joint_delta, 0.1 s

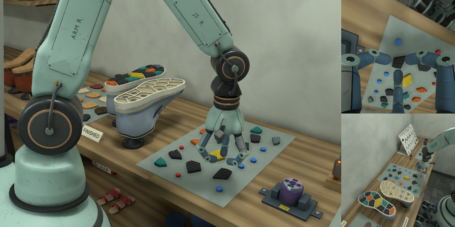R joints 32 8 126 9 37 -129, 293 -191 88, 0 0 -100, 0 100 0, 28, tips 0 -23 133, 19 11 133, -19 11 133. Torso joints 184. Base. Camera -301 -620 542, 63 66 -41, 72 -70 0

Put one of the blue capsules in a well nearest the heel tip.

R501528514510458487500t500500500i500500500m500500500 B500500500
